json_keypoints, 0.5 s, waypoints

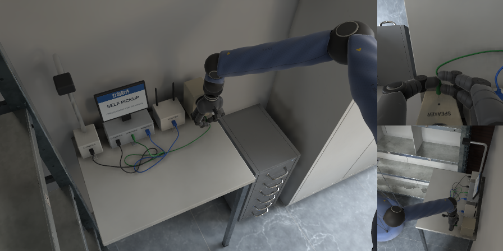R 893 -300 49, 8 0 -100, 21 98 1, 0, tips 0 -14 160, 15 5 161, -15 11 161. Base. Camera 166 247 1166, 53 -33 -78, -51 -86 2
{"arm": {"points": [883.2, -299.8, 168.6, 891.1, -310.1, 48.9, 895.3, -290.6, 49.2], "thumb": [0.0, -13.6, 159.8], "index": [15.2, 4.6, 161.1], "middle": [-15.2, 11.2, 160.6]}, "base": [0.0, 0.0, 0.000]}

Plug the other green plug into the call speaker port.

{"arm": {"points": [904.6, -304.3, 169.6, 908.5, -314.4, 49.7, 911.4, -294.6, 49.8], "thumb": [0.0, -2.5, 153.3], "index": [15.2, -3.6, 155.7], "middle": [-15.2, 2.1, 156.2]}}
